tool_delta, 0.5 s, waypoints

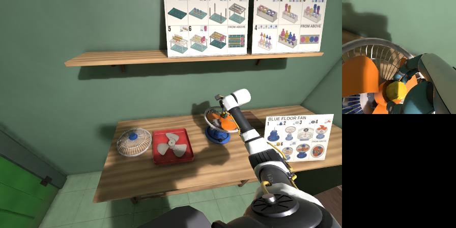R 363 495 599, 1 100 -1, 28 1 96, 37, tips 15 21 124, 24 73 125, 7 73 125, -10 40 64, -21 39 58. Base. Camera 704, 0 63 77, 100 0 0

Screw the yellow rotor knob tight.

R501501499499501400501t500499500i500500500m500500500r500500502l500500501 B500500500
